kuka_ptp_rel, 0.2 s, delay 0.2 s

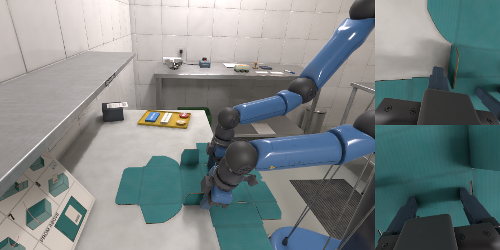R joints -17 33 51 -3 -76 18, 627 -61 867, 15 0 -99, -1 -100 0, 85. L joints -2 37 47 17 -68 -5, 692 134 897, 26 -28 -92, -9 -96 27, 0. Torso joints 778. Base. Camera 808 614 1387, -10 -90 -43, -99 10 3

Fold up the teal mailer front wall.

R: PTP_REL {A1 0.05, A2 0.04, A3 -0.07, A4 0.03, A5 0.02, A6 -0.05}
L: PTP_REL {A1 -0.05, A2 0.08, A3 -0.16, A4 -0.03, A5 0.07, A6 0.04}
